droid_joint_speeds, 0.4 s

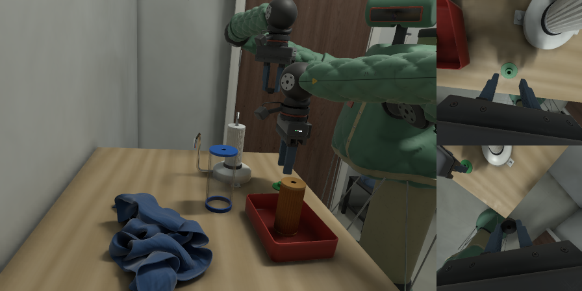R joints 107 14 -82 115 -71 93 -135, 518 158 226, 0 0 -100, 84 -55 0, 29. L joints -32 105 33 137 98 -80 54, 507 384 64, 0 0 -100, -1 -100 0, 44. Torso joints 465. Base. Camera 728 1070 339, -7 -94 -32, -100 4 8

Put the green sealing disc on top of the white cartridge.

[0.00, 0.00, 0.00, 0.00, 0.00, 0.00, 0.00, 0.99, -0.02, 0.00, -0.02, 0.00, -0.04, 0.03, 0.01, 0.60, 0.000, 0.000, 0.000, 0.000]
